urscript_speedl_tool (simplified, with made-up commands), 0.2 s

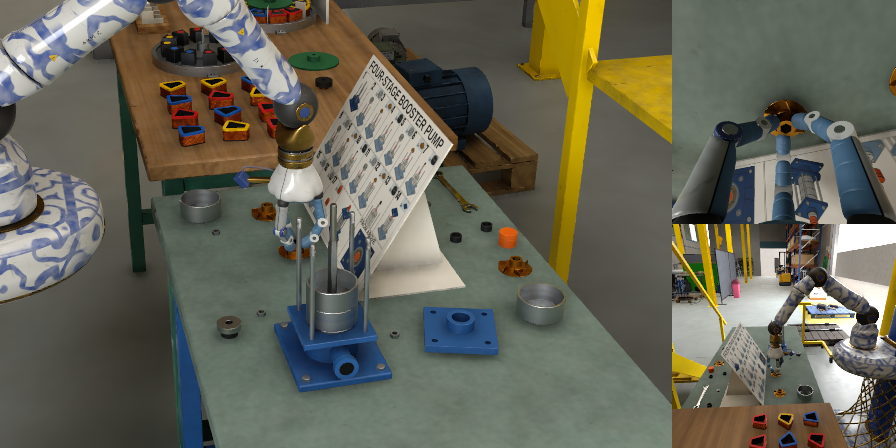R -56 929 1683, -1 100 0, 50 0 86, 17, tips 0 -15 146, 16 10 146, -14 7 146. Base. Camera 958, 1 47 88, 100 -2 0

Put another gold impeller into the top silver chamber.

speedl(in_tool([-0.020, -0.021, -0.122, 0.00, 0.00, -0.04]), a=5)
rq_move(251)
set_thumb([0.000, 0.000, 0.000])
set_index([0.000, 0.000, 0.000])
set_middle([0.000, 0.004, 0.006])
set_base([0.000, 0.000, 0.00])
